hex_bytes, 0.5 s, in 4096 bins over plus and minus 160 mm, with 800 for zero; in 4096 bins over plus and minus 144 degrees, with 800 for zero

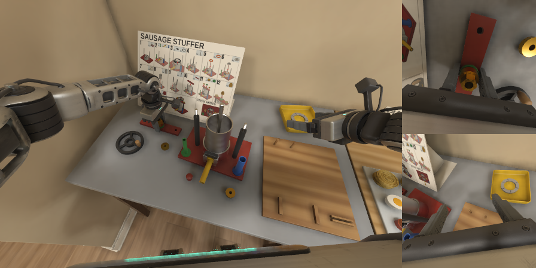R 306 352 310, -22 66 72, 95 0 30, 89. L -170 516 425, -1 100 0, -35 0 -94, 36. Base. Head -4 54. Camera 529, 0 81 59, 100 0 0

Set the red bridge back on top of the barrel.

8008008008008008002FC8547D359F8017FF801C52800800800800800
